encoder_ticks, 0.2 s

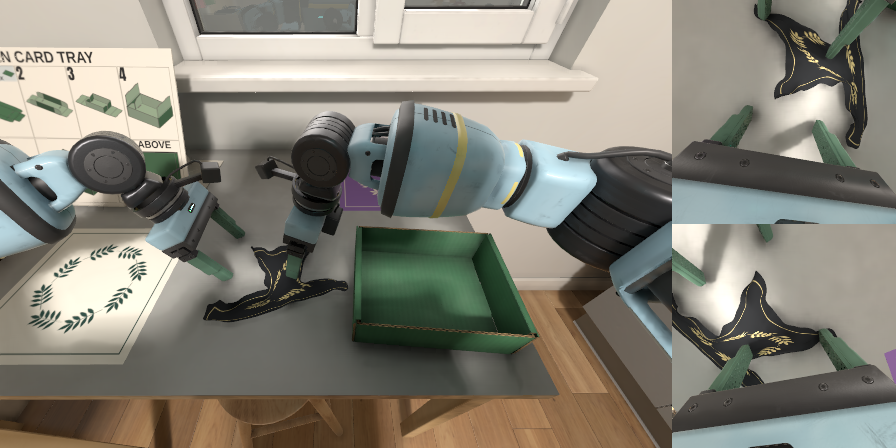R joints 126 10 -88 88 89 -78 1, 528 59 795, 5 23 -97, 97 -24 0, 94. L joints 118 54 -81 107 102 -72 -38, 520 187 795, 2 -45 -89, -100 -3 0, 84. Torso joints 252. Base. Head 0 46. Camera 237 -1 1154, 70 0 -71, 0 -100 0
3478,2164,1048,3044,3064,1159,2058,94,3392,2665,1127,3262,3213,1227,1614,84,252,0,0,2048,2047,2569

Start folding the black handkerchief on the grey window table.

3471,2150,1041,2992,3081,1135,1963,97,3401,2645,1112,3220,3194,1185,1602,88,251,0,0,2048,2047,2568
